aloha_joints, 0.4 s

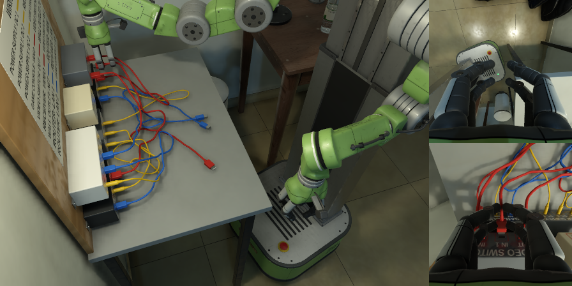R joints 37 22 37 56 116 152 4, 498 -510 148, 0 -1 -100, 25 97 -1, 1, tips 19 -6 147, 18 11 147, -18 16 146, -18 -13 145. L joints 0 -56 55 107 131 134 -71, 278 197 51, 0 0 -100, 94 -35 0, 20, tips 18 18 147, 18 -18 147, -18 -18 147, -18 18 147. Torso joints 710. Base. Camera 686 432 841, -34 -53 -78, -84 54 0
[0.009, -0.981, 0.959, 1.870, 2.281, 2.337, -1.235, 0.16, 0.018, 0.018, 0.147, 0.018, -0.018, 0.147, -0.018, -0.018, 0.147, -0.018, 0.018, 0.147, 0.637, 0.386, 0.647, 0.970, 2.021, 2.655, 0.067, 0.01, 0.019, -0.006, 0.147, 0.018, 0.011, 0.147, -0.018, 0.016, 0.146, -0.018, -0.013, 0.145, 0.710, 0.000, 0.000, 0.000]

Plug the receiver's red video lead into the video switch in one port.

[0.009, -0.981, 0.959, 1.870, 2.281, 2.337, -1.235, 0.16, 0.018, 0.017, 0.147, 0.018, -0.018, 0.147, -0.018, -0.017, 0.147, -0.018, 0.018, 0.147, 0.632, 0.446, 0.595, 0.943, 2.049, 2.628, 0.096, 0.00, 0.019, 0.037, 0.110, 0.018, -0.045, 0.092, -0.018, -0.039, 0.097, -0.018, 0.039, 0.098, 0.710, 0.000, 0.000, 0.000]
